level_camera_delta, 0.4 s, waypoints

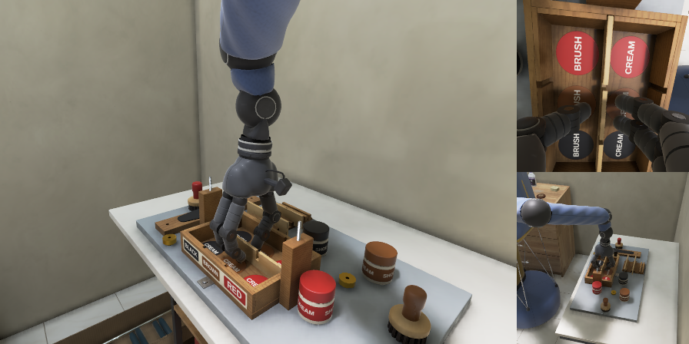R -15 311 492, -6 100 -4, -76 -8 -65, 30, tips 0 -27 176, 15 25 178, -15 25 178. Base. Camera 376, 1 31 95, 100 -3 0

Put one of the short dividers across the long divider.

R501497501500500500503t500499500i500502500m500502500 B499500500
